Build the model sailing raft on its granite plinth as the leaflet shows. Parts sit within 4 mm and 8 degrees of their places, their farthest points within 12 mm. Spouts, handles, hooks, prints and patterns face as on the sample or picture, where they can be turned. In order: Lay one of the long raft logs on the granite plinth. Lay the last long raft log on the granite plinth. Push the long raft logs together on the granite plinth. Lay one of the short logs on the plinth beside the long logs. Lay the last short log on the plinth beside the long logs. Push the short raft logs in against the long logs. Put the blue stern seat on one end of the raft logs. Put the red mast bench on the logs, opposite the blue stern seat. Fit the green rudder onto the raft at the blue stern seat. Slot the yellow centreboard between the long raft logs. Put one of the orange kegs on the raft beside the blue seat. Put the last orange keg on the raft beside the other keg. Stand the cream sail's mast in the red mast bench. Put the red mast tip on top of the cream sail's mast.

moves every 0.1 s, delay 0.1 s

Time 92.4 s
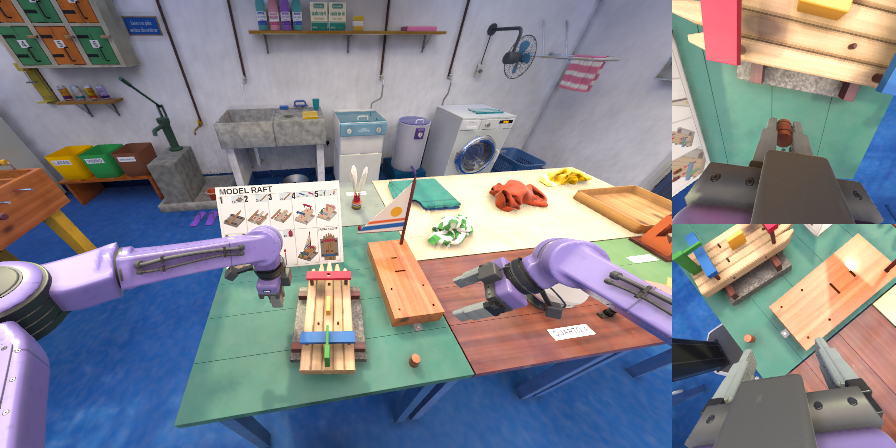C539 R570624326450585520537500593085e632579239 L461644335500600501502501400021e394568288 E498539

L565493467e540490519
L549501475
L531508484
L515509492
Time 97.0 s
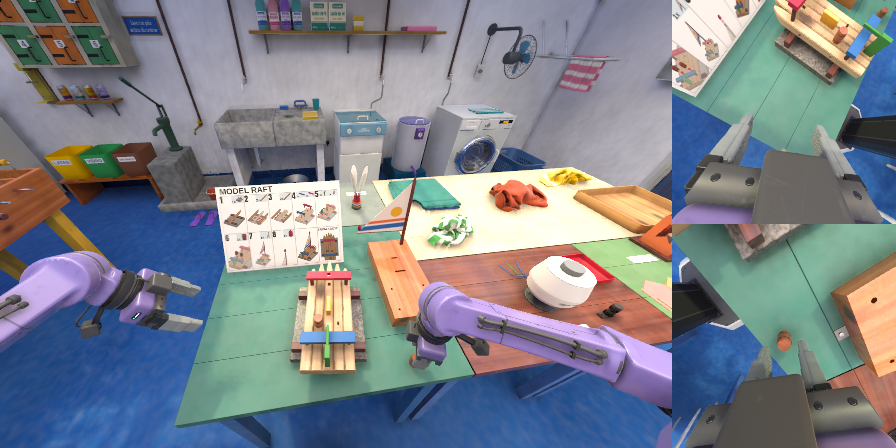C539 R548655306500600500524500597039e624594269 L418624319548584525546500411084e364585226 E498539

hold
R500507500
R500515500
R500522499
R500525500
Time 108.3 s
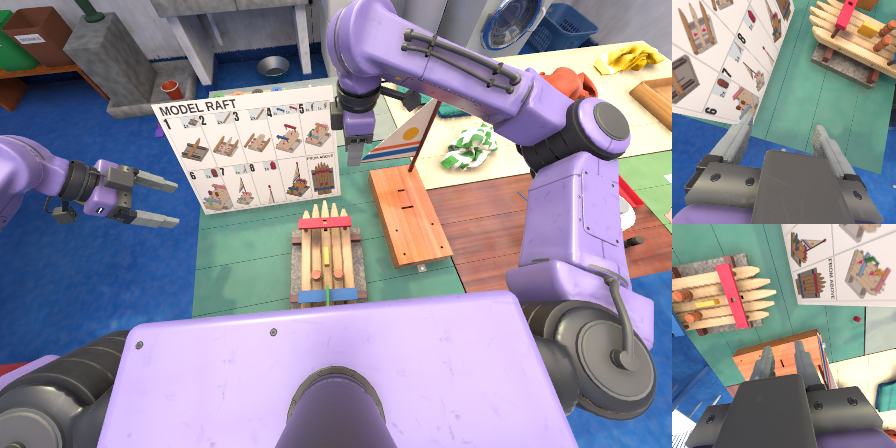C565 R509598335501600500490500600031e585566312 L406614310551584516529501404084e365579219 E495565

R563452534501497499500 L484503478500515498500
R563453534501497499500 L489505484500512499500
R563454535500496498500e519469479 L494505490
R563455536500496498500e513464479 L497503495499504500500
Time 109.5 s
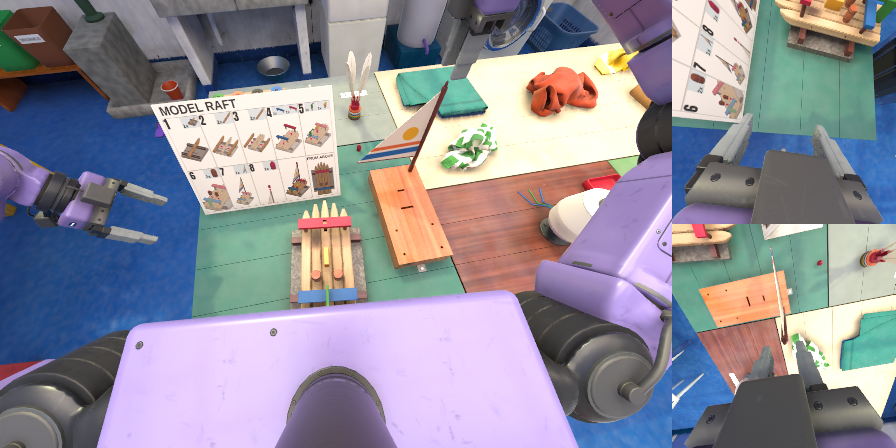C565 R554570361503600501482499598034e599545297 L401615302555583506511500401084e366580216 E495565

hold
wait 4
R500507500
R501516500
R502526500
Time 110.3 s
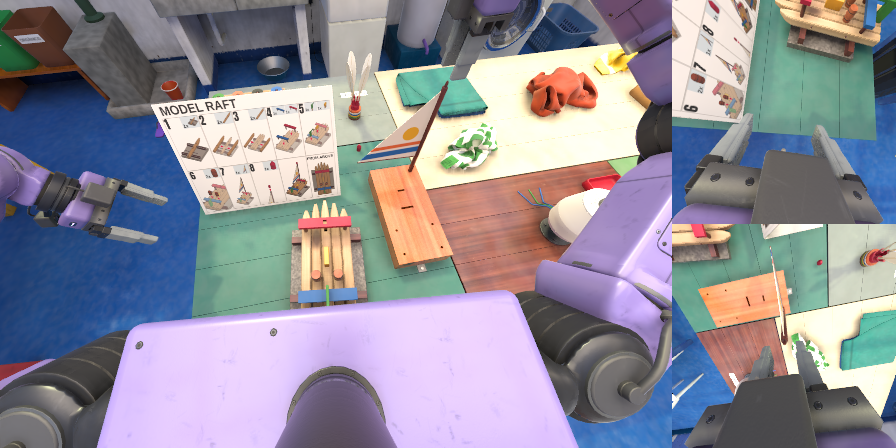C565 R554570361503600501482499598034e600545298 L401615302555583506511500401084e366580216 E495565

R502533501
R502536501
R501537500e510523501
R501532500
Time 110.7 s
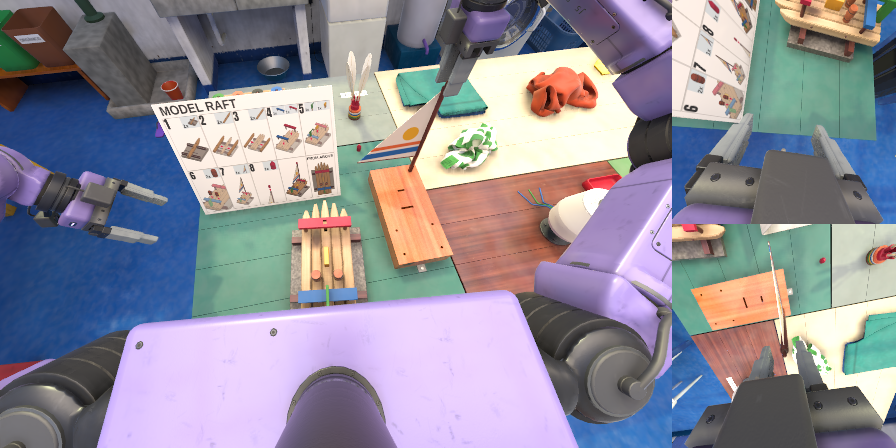C565 R554580361503600501482499598034e602550298 L401615302555583506511500401084e366580216 E495565

R501526500
R501517500
hold
hold
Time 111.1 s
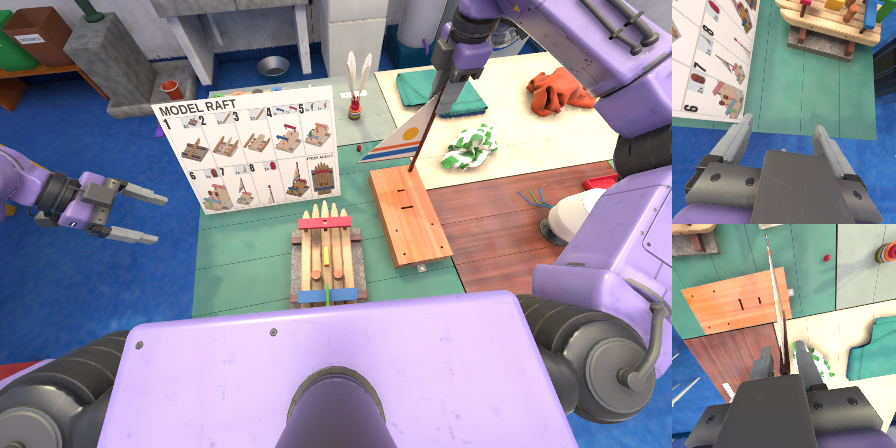C565 R555589361503600501482499598034e605556298 L401615302555583506511500401084e366580216 E495565

hold
hold
R500500500500500500466
hold
hold
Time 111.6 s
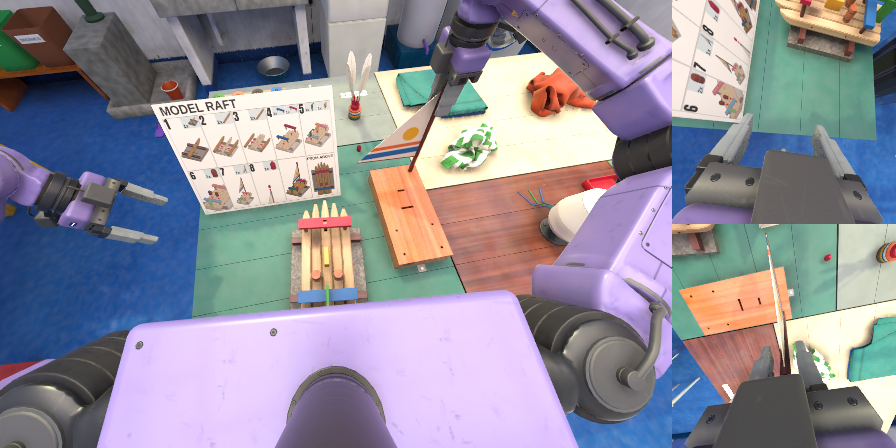C565 R555590361503600501482499598028e605556298 L401615302555583506511500401084e366580216 E495565

hold
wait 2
R500490500
R500478500
R500465500500499500500
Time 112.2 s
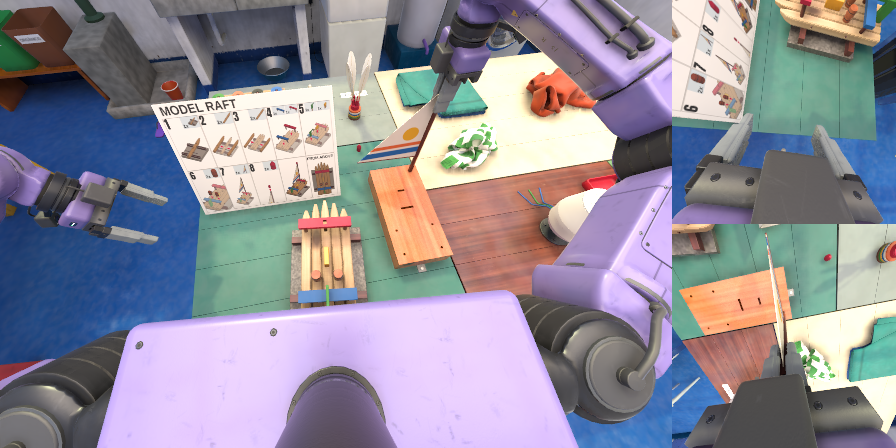C565 R555590361503600501482499598011e605556298 L401615302555583506511500401084e366580216 E495565

R499456499500497500500
R498447498500489500500
R494441495499480500500
R479447482499470501500e483465494
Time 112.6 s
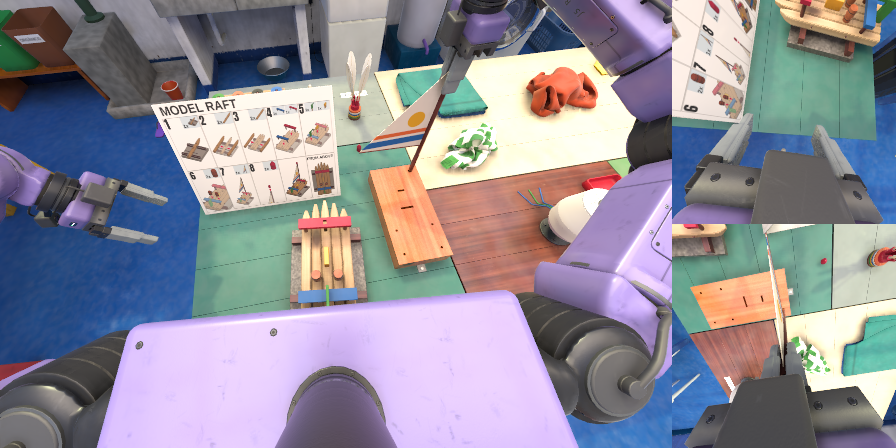C565 R554577361503600501478499598011e602549298 L401615302555583506511500401084e366580216 E495565

R461459468499463501500
R446476455499462500500
R438488448499463500500
R435496445499465500500
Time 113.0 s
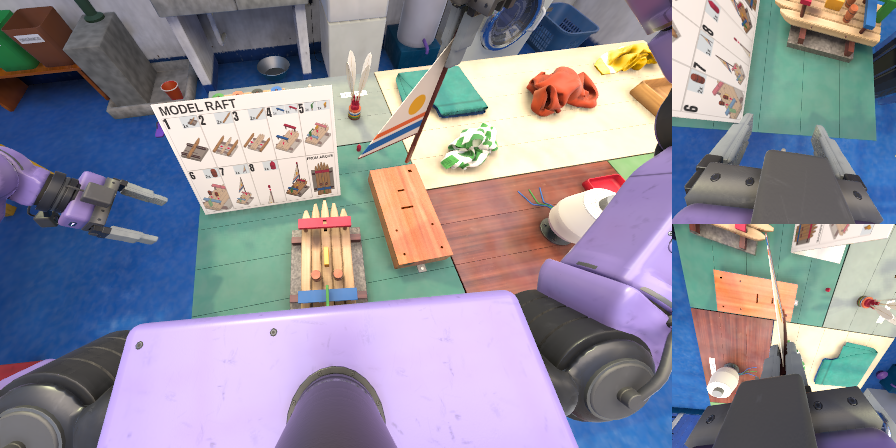C565 R545562353502600501444500583011e597539296 L401615302555583506511500401084e366580216 E495565

R434498445499465501500e483495508
R434498445498465501500e476495512
R434497445499465501500e470495514
R433495445499465501500e464493514
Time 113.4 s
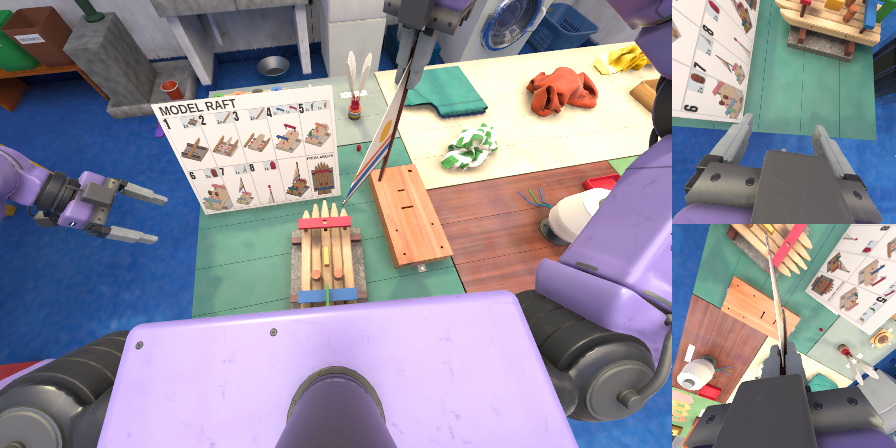C565 R523560335502600501416501555011e591536297 L401615302555583506511500401084e366580216 E495565

R433493445499465501500e458492513
R437493448499466501500e455493512
R443496454499469501500
R459504466499476501500
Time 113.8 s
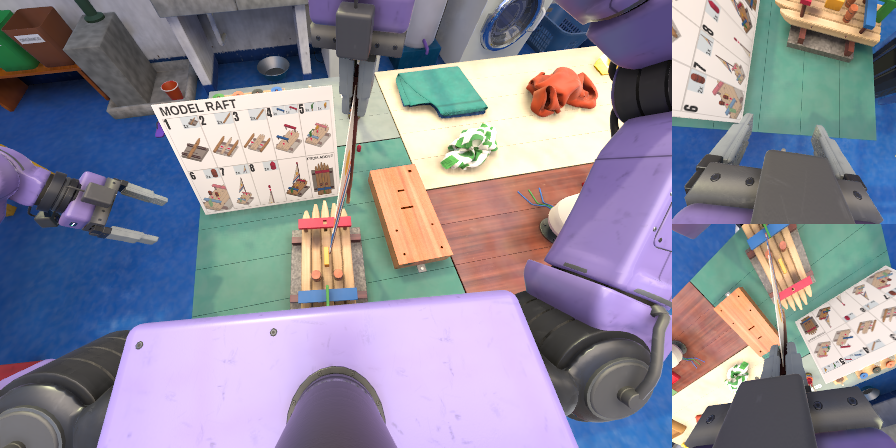C565 R502558318501600501402501518011e579533301 L401615302555583506511500401084e366580216 E495565

R474510479499483501500
R489510491
R496506497499495501500
hold
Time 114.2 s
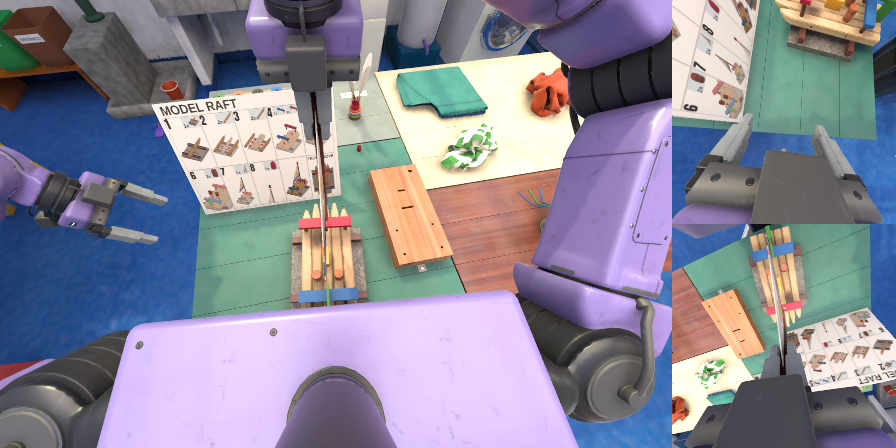C565 R491560309501600501400501495011e570534304 L401615302555583506511500401084e366580216 E495565

hold
hold
hold
hold
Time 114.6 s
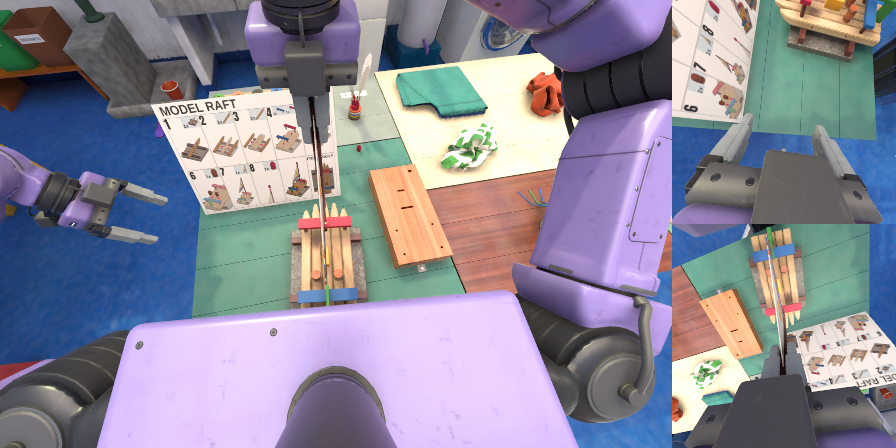C565 R491561308500600500400500493011e570535305 L401615302555583506511500401084e366580216 E495565

R501500500
hold
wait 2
R500503501
R500505501
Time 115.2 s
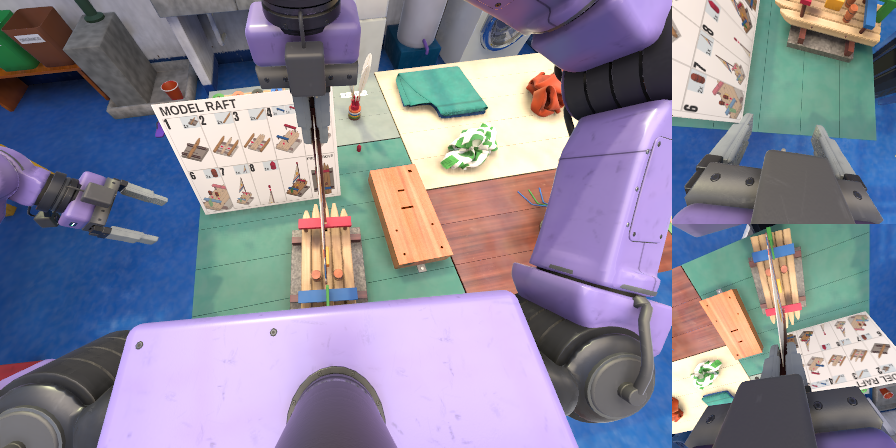C565 R491561308500600500400500494011e570535305 L401615302555583506511500401084e366580216 E495565

R500508501
R500509501
R500509500
R500509500
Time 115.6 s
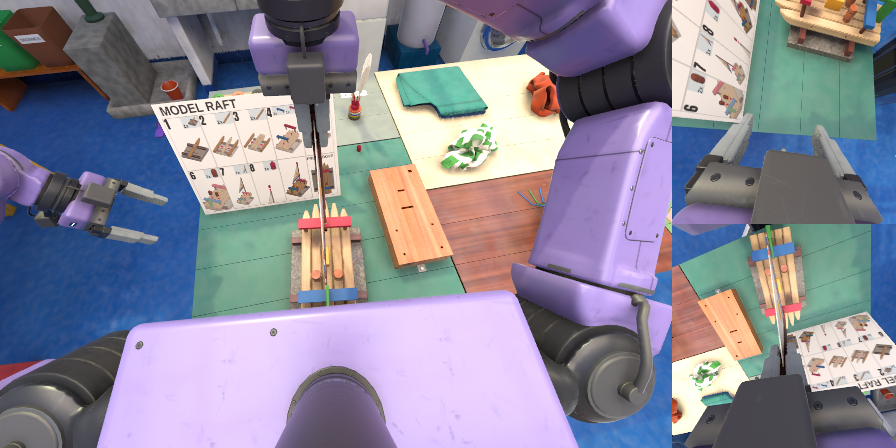C565 R491563309500600500400500494011e570536306 L401615302555583506511500401084e366580216 E495565

hold
hold
hold
hold
R500510501
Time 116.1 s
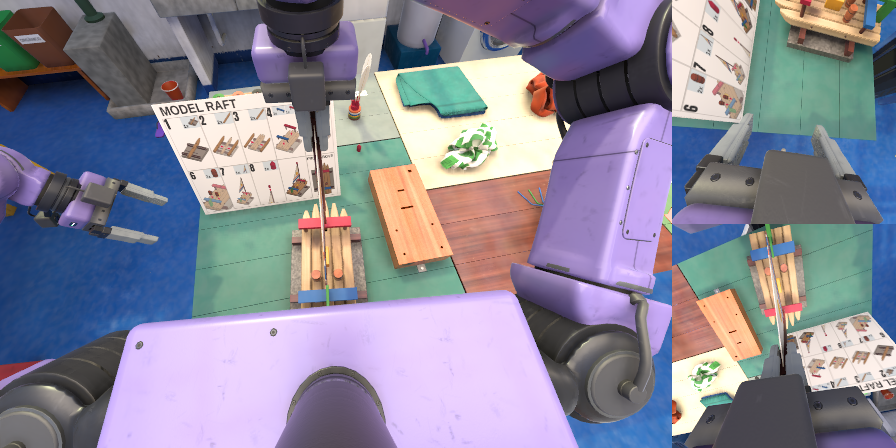C565 R491565309500600500400500493011e570537306 L401615302555583506511500401084e366580216 E495565

R500517500
R500524500e503519509
R500526500e503521510
R500526501
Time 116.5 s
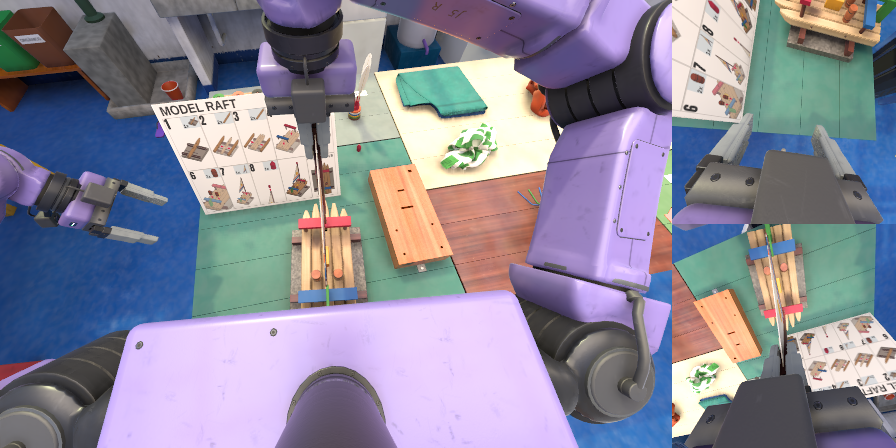C565 R491569309500600500400500494011e571540308 L401615302555583506511500401084e366580216 E495565

R500524501
R500521501499500500500
R501519501498500500500
R501516501
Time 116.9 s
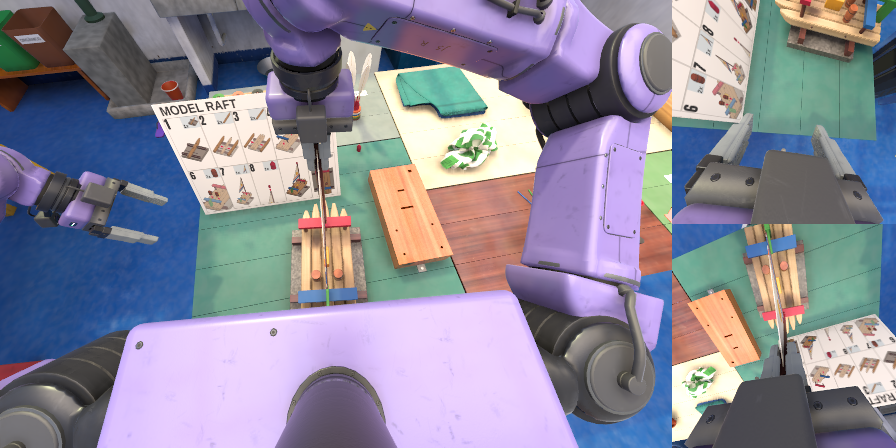C565 R491576309500600500400500494011e571545310 L401615302555583506511500401084e366580216 E495565

R501515500
hold
hold
R500508500
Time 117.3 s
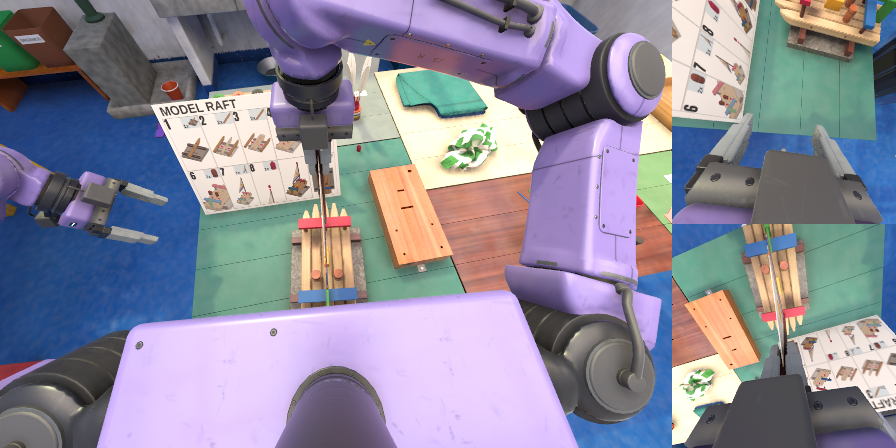C565 R491579309500600500400500494011e572547311 L401615302555583506511500401084e366580216 E495565

hold
hold
R500505499
R500502498498500500523
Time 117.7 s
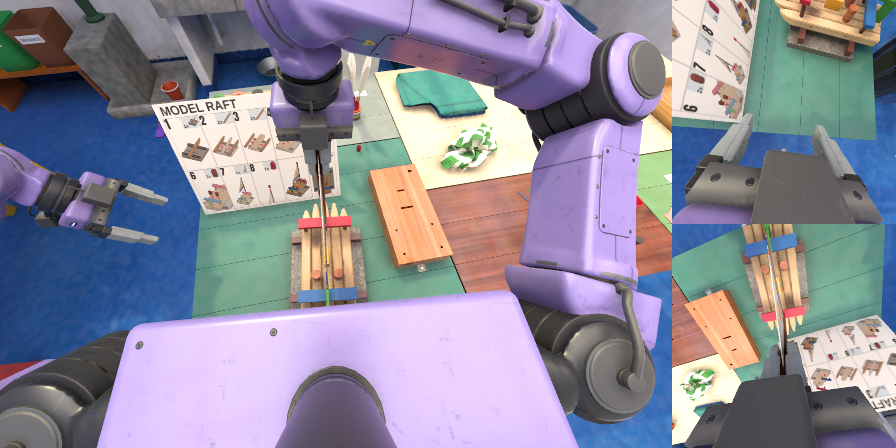C565 R491579309500600500400500494011e572547311 L401615302555583506511500401084e366580216 E495565

R500501498
hold
hold
R500497499
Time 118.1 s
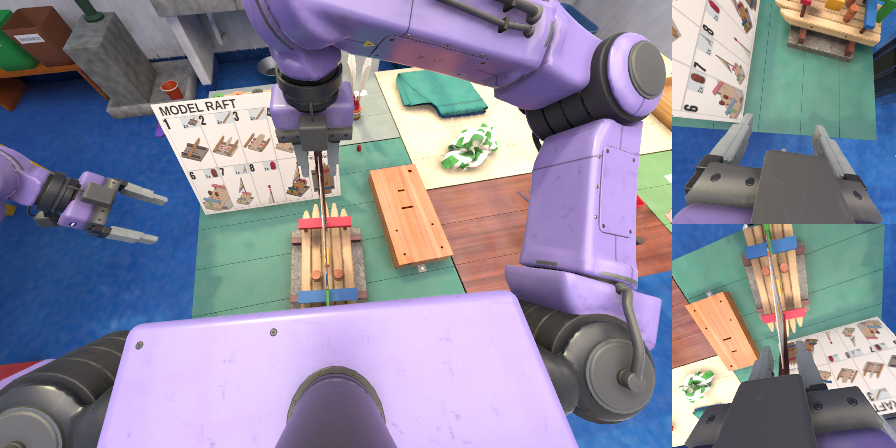C565 R491579308500600498400500494034e572547310 L401615302555583506511500401084e366580216 E495565

R500489500
R500479500
R500468500e496480492
R500461500501501500500e495476489
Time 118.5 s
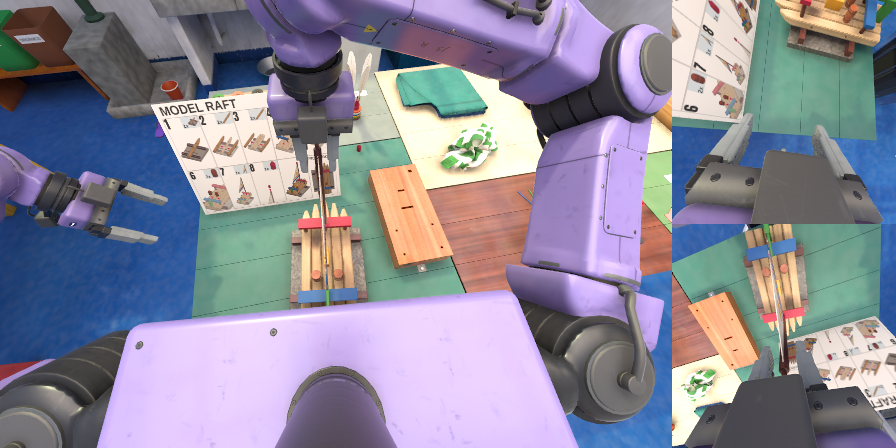C565 R491575309500600498400500494034e572545310 L401615302555583506511500401084e366580216 E495565

R502464505501506500500
R504476512501513500500
R509500527502525501500
R514524542503536502500
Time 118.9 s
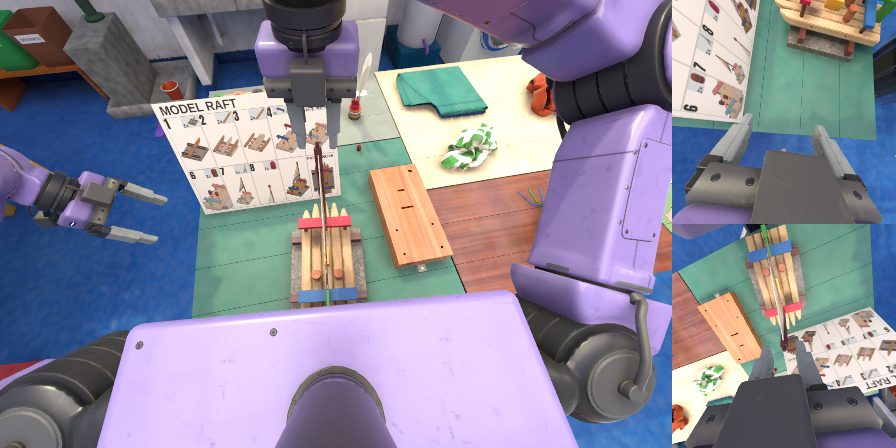C565 R492565311500600499400500502034e571538307 L401615302555583506511500401084e366580216 E495565

R518542553503543503500e521524508
R520551559503547504500e523530509
R520554561503549504500e521531508
R520555561503549505500e519529506
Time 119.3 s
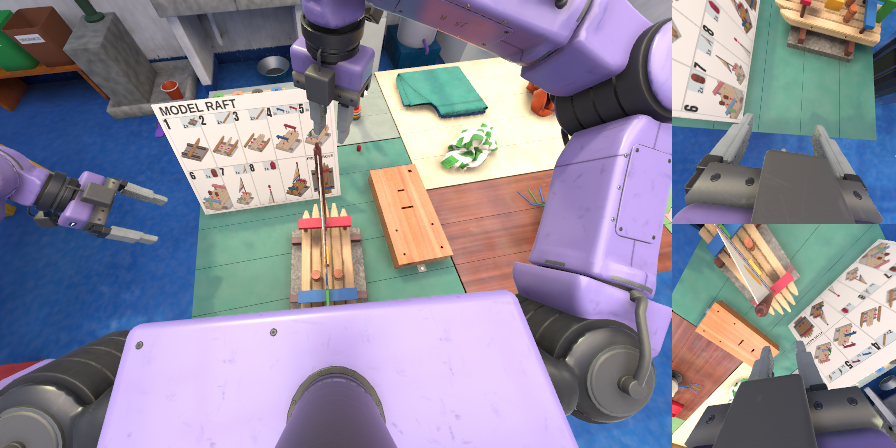C565 R497577327497600503412496548034e577543308 L401615302555583506511500401084e366580216 E495565

R520555561503549505500e516528505
R520555562503549506500e513528505
R521555563502550507500e509527505
R521555562502550507500e506527505
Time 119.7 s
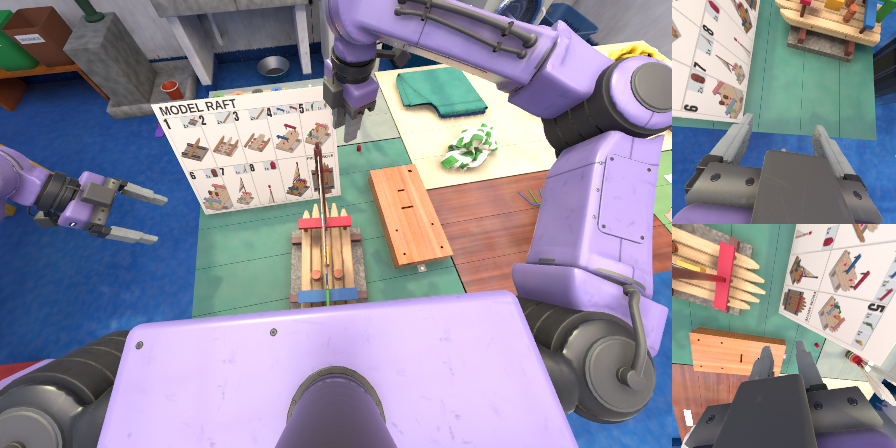C565 R503595348494600508451490587034e582552310 L401615302555583506511500401084e366580216 E495565

R521555562502549508500e503526505
R520554562501549508500e497525506
R520554562501549509500e494526506
R520555562500549510500e489527507
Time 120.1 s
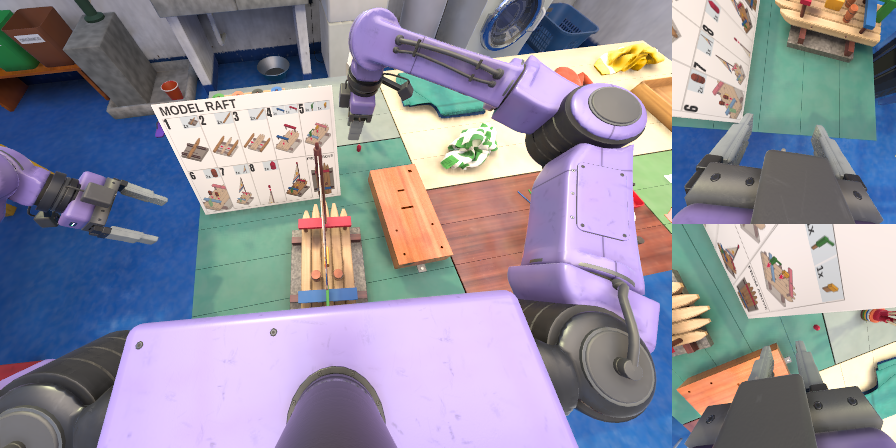C565 R510613368491599512506488599034e583561312 L401615302555583506511500401084e366580216 E495565

R520556561500549511500e486529507
R519557558500549511500e479527508
R515555548500546511500e480527506 Le500501501
R511553536500540510500e482526504
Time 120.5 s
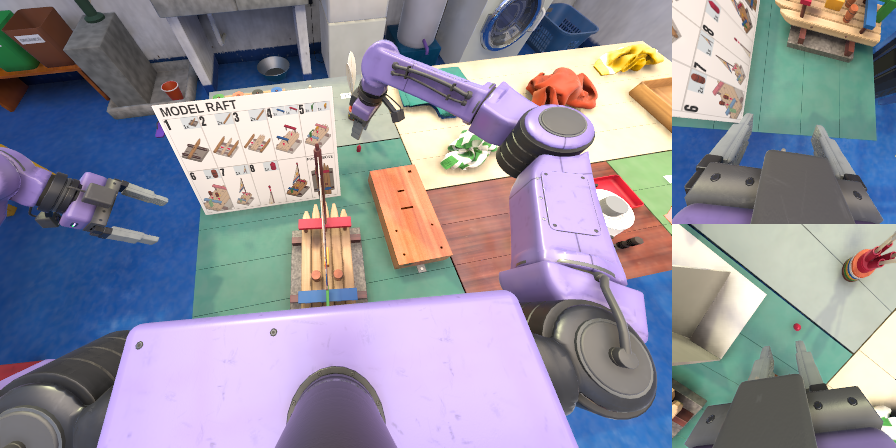C565 R516632387488598517558493581034e578570314 L401616302555583506511500401084e366580216 E495565

R506543521500530508500e488522503
R502533510500521506500
R500520503
hold
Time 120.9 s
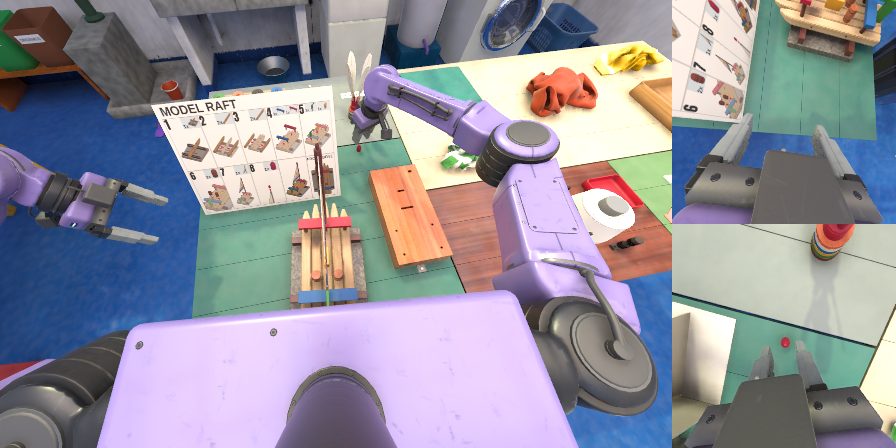C565 R518645394486597521582500557034e573577315 L401615302555583506511500401084e366580216 E495565

R500503500501502500500
hold
R500500500
hold
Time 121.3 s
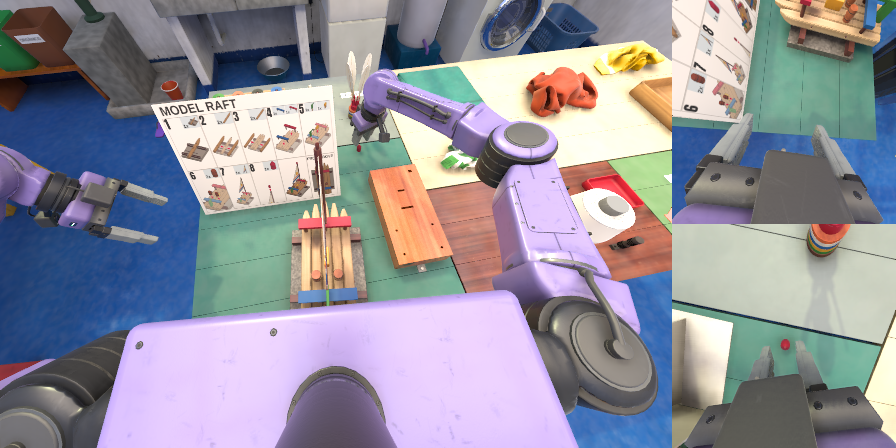C565 R518647395486597522584500555034e573578315 L401615302555583506511500401084e366581216 E495565

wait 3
R500506500
R500513501
R500520501
R500523500
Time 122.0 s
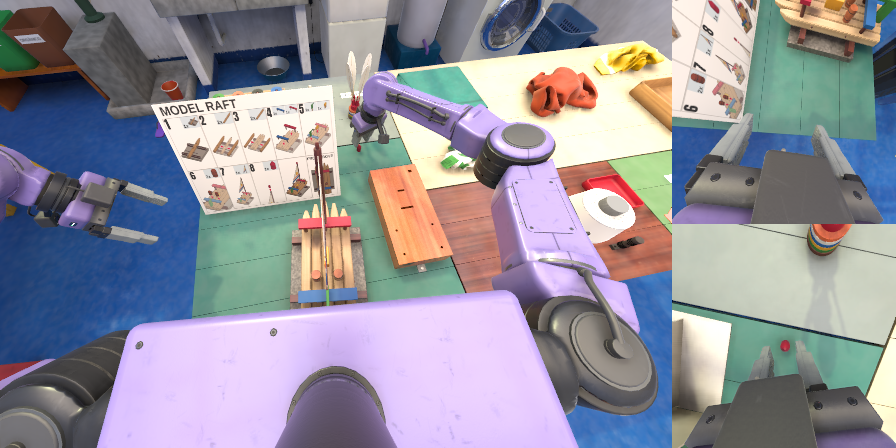C565 R518649395486597522584500555034e573579315 L401615302555583506511500401084e366581216 E495565

R500522500
R500519500
R500513500
hold
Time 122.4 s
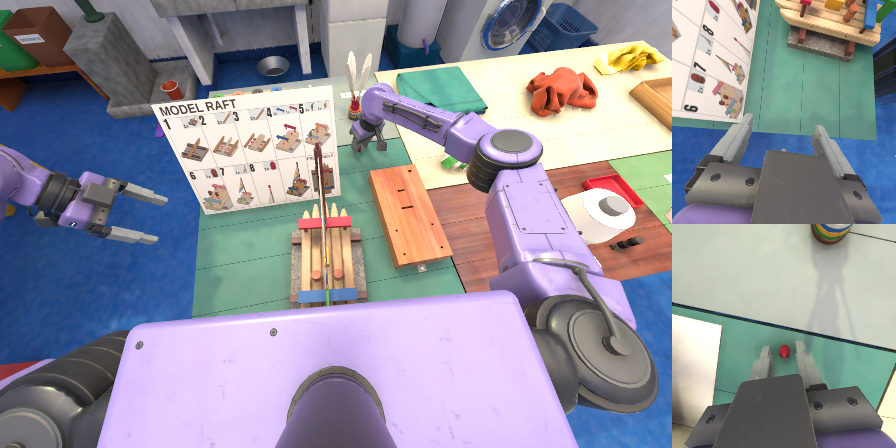C565 R518656395486597522584500555034e571582315 L401615302555583506511500401084e366581216 E495565

hold
hold
R500500499500500500467
hold
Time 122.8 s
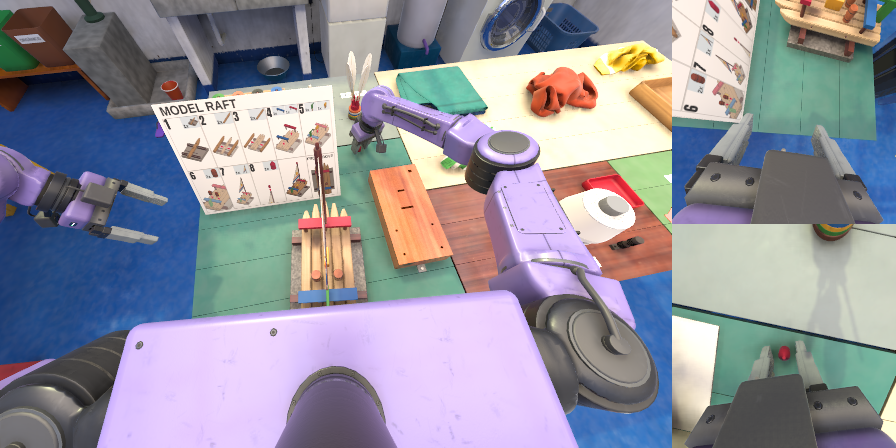C565 R518657395486597522584499555032e570582315 L401615302555583506511500401084e366581216 E495565

R500500500
hold
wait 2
R500489500500499500500
R500477498500497500500e508493500
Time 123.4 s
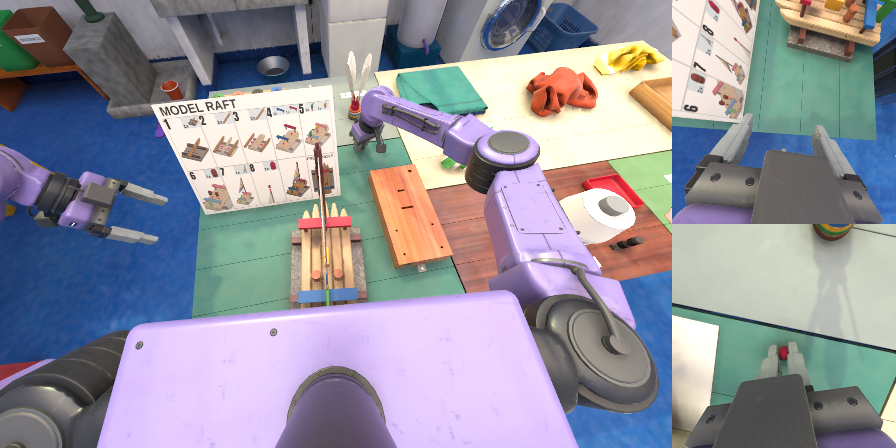C565 R518657395486597522584499555015e570582315 L401615302555583506511500401084e366581216 E495565

R497459489499493500500
R493447476499488499500
R489439463499485499500
R486436453498483498500e529467492
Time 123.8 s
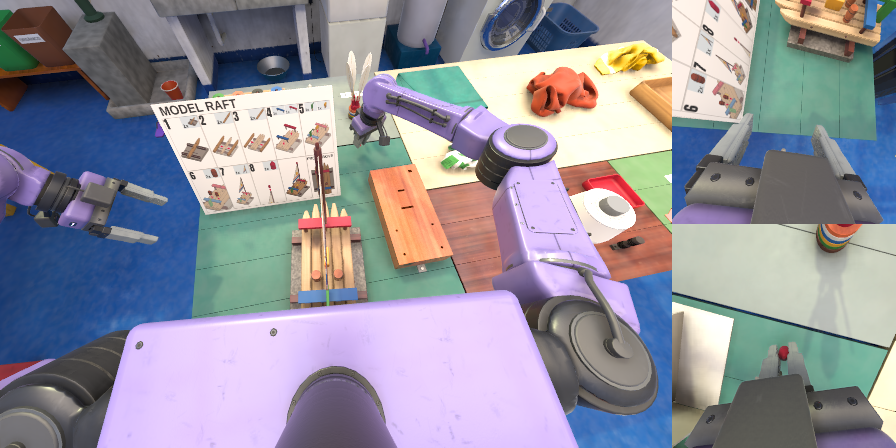C565 R517647392485597521580500560015e575578315 L401615302555583506511500401084e366580216 E495565

R484435447498482499500e528469490
R483435444498482499500e523470490
R483435443498482499500e518469490
R482436442498482499500e515469489
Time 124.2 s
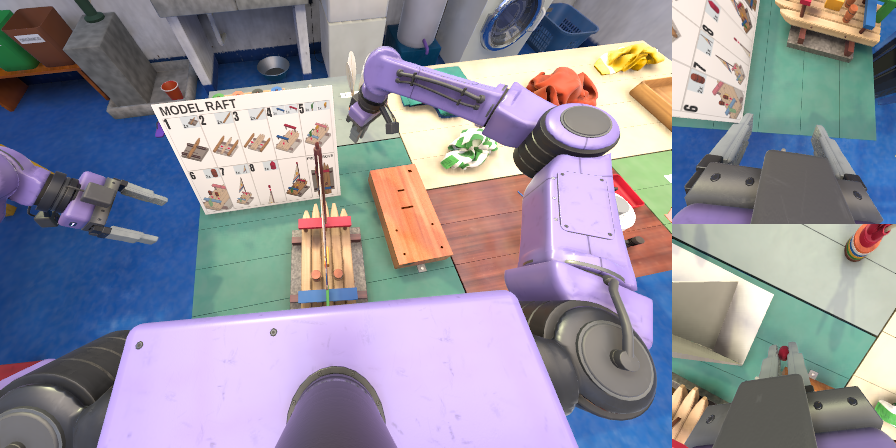C565 R512626376483597517567499574015e585567312 L401615302555583506511500401084e366580216 E495565

R482436442498482499500e510469490
R482436443499482499500e507470490
R482435443499482500500
R483436443499482500500
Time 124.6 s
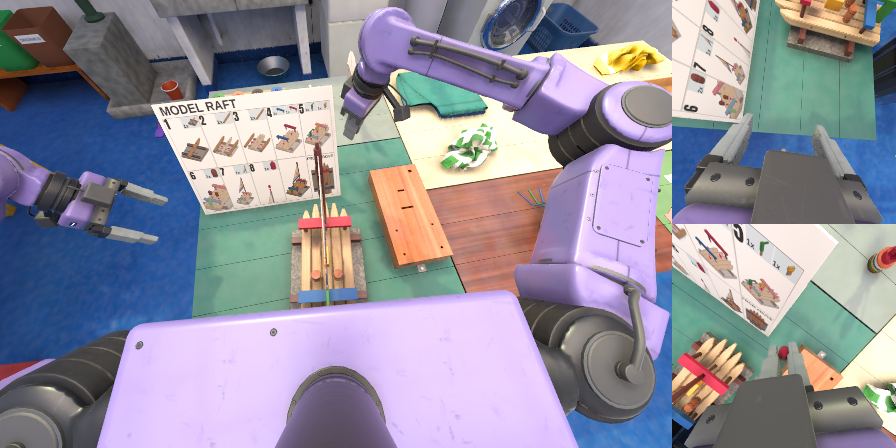C565 R506605358481597512551499586015e589557308 L401615302555583506511500401084e366580216 E495565

R483436443499482500500
R483436443499482500500e495468489
R482435442499482500500e492469489
R482435442499482501500e489469489
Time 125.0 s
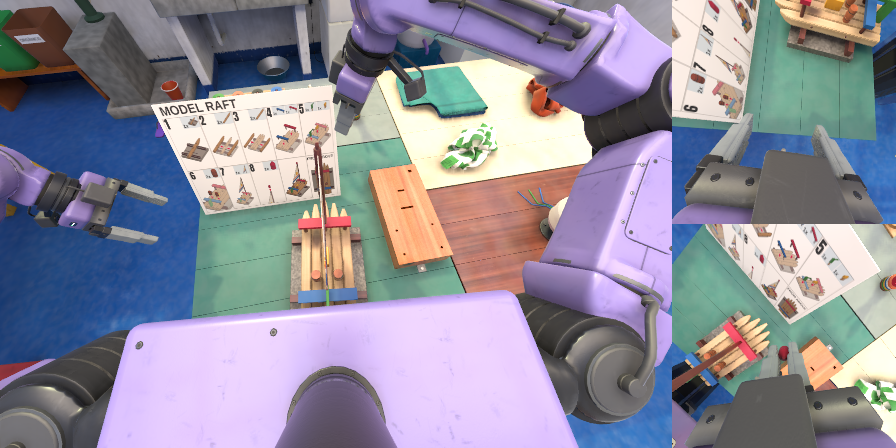C565 R501584340478597508533499594015e589546304 L401615302555583506511500401084e366580216 E495565

R482435443499481501500e487467488
R482438443499481501500e485468487
R483448445500481502500e486473489
R484462450500481502500e488481492
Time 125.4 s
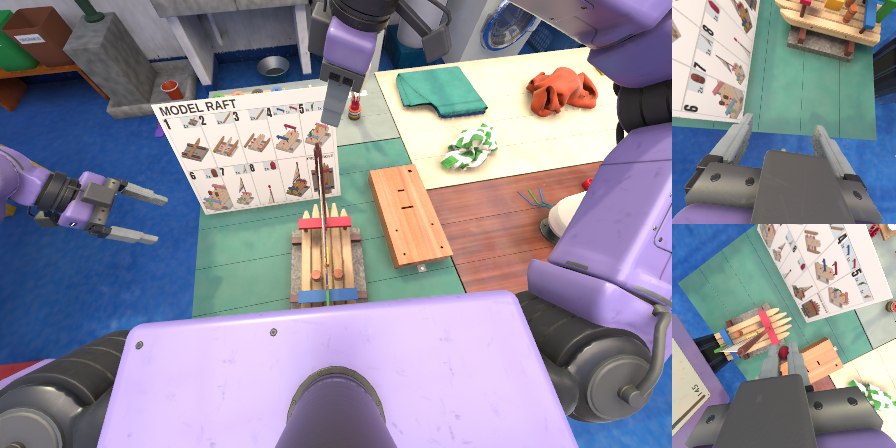C565 R495563321476597503513500599015e586536301 L401615302555583506511500401084e366580216 E495565

R489486465500485502500e494494498
R494506481499490501500e499504503
R499513494
R500509499
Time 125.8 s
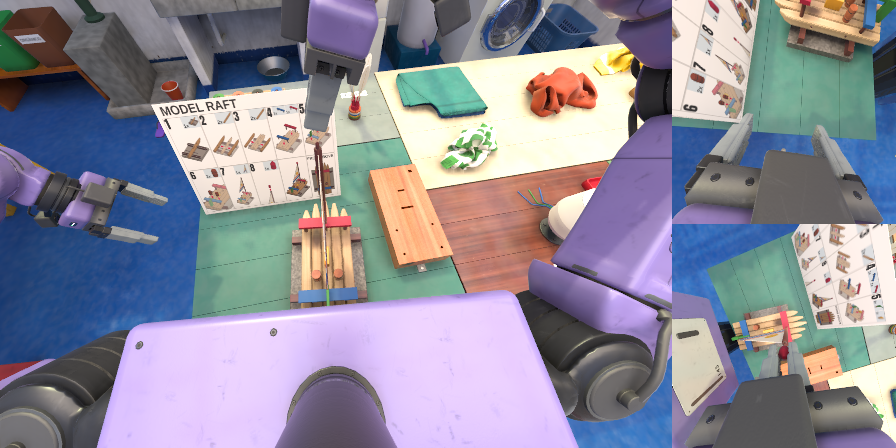C565 R491555308475597499496500600015e583532299 L401615302555583506511500401084e366581216 E495565

hold
hold
hold
hold
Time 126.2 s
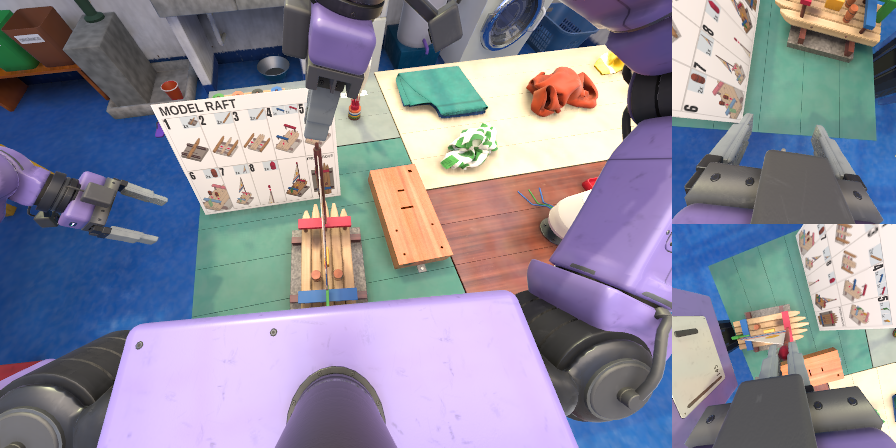C565 R491558308474597498494500600015e583533300 L401615302555583506511500401084e366580216 E495565

hold
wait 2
R501501501
R501504503
R501508503
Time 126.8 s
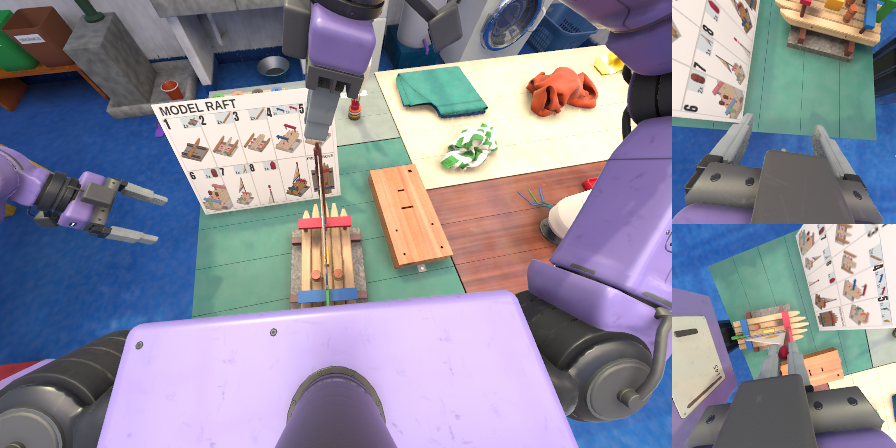C565 R491558308474597498494500600015e583533300 L401615302555583506511500401084e366581216 E495565

R501511502
R501512500
R500511500
R500509500
